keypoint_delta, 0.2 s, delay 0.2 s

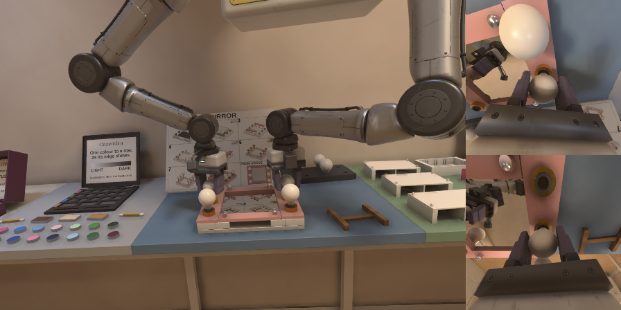R 130 277 742, 1 100 1, 99 -1 14, 44. L -86 277 754, 0 100 0, -89 0 45, 45. Base. Camera 361, -2 24 97, 100 8 0

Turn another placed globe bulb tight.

R501500500517500549480501452 L501500500543500531456500472 B500500500
